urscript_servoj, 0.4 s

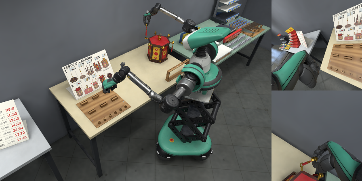R joints 114 45 -85 54 72 -77 30, 685 -406 353, 0 1 -100, 93 -37 0, 11, tips 15 34 124, 24 58 125, 7 60 125, -10 42 56, -22 41 51. L joints 112 87 -79 91 73 -81 28, 496 552 329, 1 0 -100, -90 -44 -1, 0, tips 21 -44 80, 17 -46 124, 6 -44 74, -10 -40 67, -22 -39 60. Torso joints 224. Base. Camera -113 1374 1323, 32 -64 -69, -88 -47 3
servoj([1.9959, 0.7822, -1.4859, 0.9397, 1.2501, -1.3490, 0.5268]) # right
rq_move(227) # right
set_thumb([0.015, 0.034, 0.124]) # right
set_index([0.024, 0.058, 0.125]) # right
set_middle([0.007, 0.060, 0.125]) # right
set_ring([-0.010, 0.042, 0.056]) # right
set_little([-0.022, 0.041, 0.051]) # right
servoj([1.9502, 1.5257, -1.3798, 1.5914, 1.2811, -1.4129, 0.4855]) # left
rq_move(255) # left
set_thumb([0.021, -0.044, 0.080]) # left
set_index([0.017, -0.046, 0.124]) # left
set_middle([0.006, -0.044, 0.074]) # left
set_ring([-0.010, -0.040, 0.067]) # left
set_little([-0.022, -0.039, 0.060]) # left
set_torso([0.224])
set_base([0.000, 0.000, 0.0000])

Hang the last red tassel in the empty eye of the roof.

servoj([1.9851, 0.7855, -1.4926, 0.9469, 1.2354, -1.3362, 0.5411]) # right
rq_move(255) # right
set_thumb([0.016, 0.044, 0.121]) # right
set_index([0.023, 0.053, 0.124]) # right
set_middle([0.006, 0.054, 0.123]) # right
set_little([-0.021, 0.041, 0.052]) # right
servoj([1.9501, 1.5257, -1.3798, 1.5909, 1.2819, -1.4131, 0.4852]) # left
set_thumb([0.022, -0.044, 0.080]) # left
set_index([0.017, -0.048, 0.124]) # left
set_ring([-0.010, -0.040, 0.066]) # left
set_base([0.000, 0.000, 0.0003])
